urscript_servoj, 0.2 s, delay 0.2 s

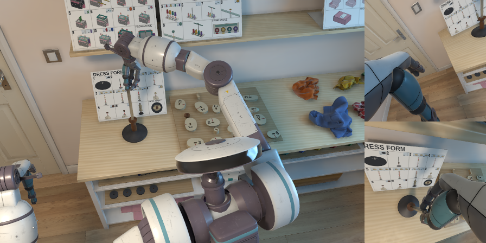R joints 141 4 -108 52 107 -92 95, 880 94 1157, -29 35 -89, 58 -68 -46, 4, tips 20 43 152, 31 70 154, 6 65 152. L joints 27 60 46 120 72 -103 7, 503 597 1106, 0 0 -100, -100 0 0, 119, tips 22 14 152, 30 -130 154, 6 -130 154. Torso joints 411. Base. Camera -305 301 2150, 63 -27 -73, -38 -92 1
servoj([2.4660, 0.0654, -1.8819, 0.9071, 1.8701, -1.6026, 1.6530]) # right
rq_move(246) # right
set_thumb([0.020, 0.043, 0.152]) # right
set_index([0.031, 0.070, 0.154]) # right
set_middle([0.006, 0.065, 0.152]) # right
servoj([0.4707, 1.0528, 0.8005, 2.0911, 1.2481, -1.7964, 0.1286]) # left
rq_move(0) # left
set_thumb([0.022, 0.014, 0.152]) # left
set_index([0.030, -0.130, 0.154]) # left
set_middle([0.006, -0.130, 0.154]) # left
set_torso([0.411])
set_base([0.000, 0.000, 0.0000])

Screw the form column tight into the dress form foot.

servoj([2.4954, 0.0290, -1.9392, 0.9032, 1.9996, -1.7056, 2.4957]) # right
rq_move(255) # right
set_thumb([0.023, 0.051, 0.151]) # right
set_index([0.029, 0.063, 0.152]) # right
set_middle([0.006, 0.064, 0.153]) # right
servoj([0.4710, 1.0533, 0.8016, 2.0920, 1.2485, -1.7974, 0.1291]) # left
set_base([0.000, 0.000, 0.0003])
